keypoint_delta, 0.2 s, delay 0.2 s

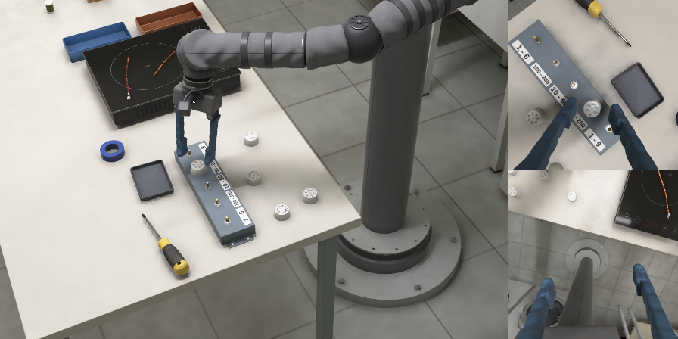R 38 982 1613, 0 100 0, -75 0 67, 124. L -185 1237 1293, -11 97 -23, -91 0 41, 52. Camera 1327, -3 71 71, 100 4 0

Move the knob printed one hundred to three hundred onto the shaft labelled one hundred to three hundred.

R500500500 L501523502499501500499501500
